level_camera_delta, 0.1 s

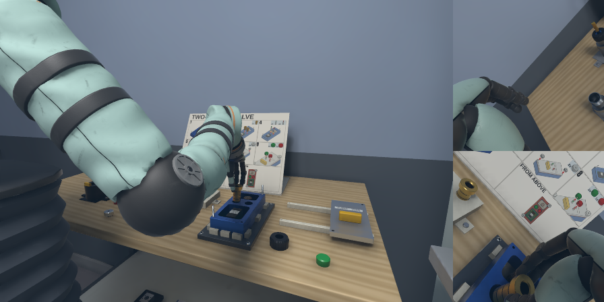R 18 227 618, 0 100 0, 40 0 92, 20, tips 13 22 104, 18 53 105, 4 56 106. L -636 -7 902, 0 100 0, -41 0 -91, 81, tips 13 10 103, 18 -89 104, 3 -90 105. Base. Camera 321, -1 21 98, 100 3 0

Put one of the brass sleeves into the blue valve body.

R500499500500500499485t501513496i499492498m500494498 L500500500 B500500500
